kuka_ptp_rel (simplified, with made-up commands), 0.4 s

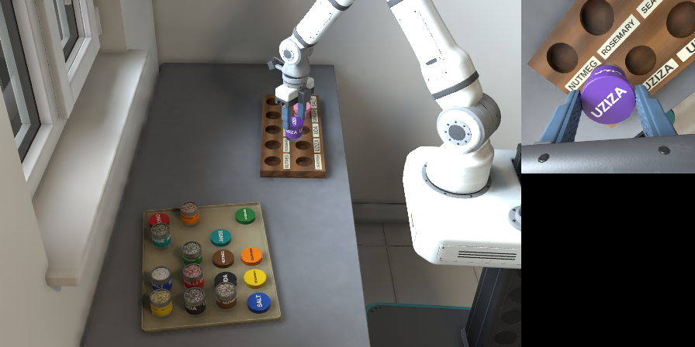R joints 35 34 113 0 34 4, 459 -279 139, 0 1 -100, -63 -78 0, 52. Torso joints 530. Base. Camera 449 1318 1196, 5 -79 -62, -100 -7 0

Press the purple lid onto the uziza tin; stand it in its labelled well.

PTP_REL {A1 4.79, A2 3.23, A3 -0.18, A4 0.21, A5 -3.38, A6 -4.09}
GRIP(42.0)
